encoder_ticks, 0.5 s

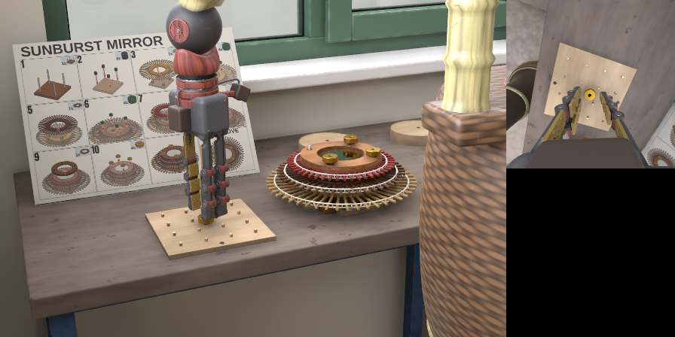R joints -47 31 41 87 -1 21 -69, 401 393 46, 1 0 -100, 90 44 1, 38. Torso joints 320. Camera -647 569 474, 92 -23 -33, -25 -97 -3
1516,2399,2511,3032,2042,2291,1264,38,320

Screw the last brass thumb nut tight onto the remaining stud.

1515,2410,2514,3026,2041,2284,1265,38,320
